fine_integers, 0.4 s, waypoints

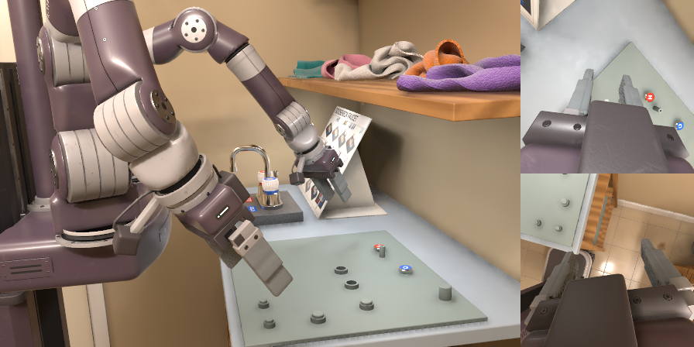R 276 -393 187, 50 23 -83, 43 -90 1, 94. L 529 179 111, 49 24 -84, 58 -81 11, 40. Base. Camera 230 -970 423, 10 97 -21, 99 -12 -6
27605,-39328,18662,-28283,-6374,-8572,9396,52883,17899,11122,-27854,-9455,-8675,3988,0,0,0

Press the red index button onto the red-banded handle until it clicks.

27667,-39392,18612,-28282,-6383,-8559,9396,59497,6301,6484,-27801,-7787,-7868,3988,9,2,0
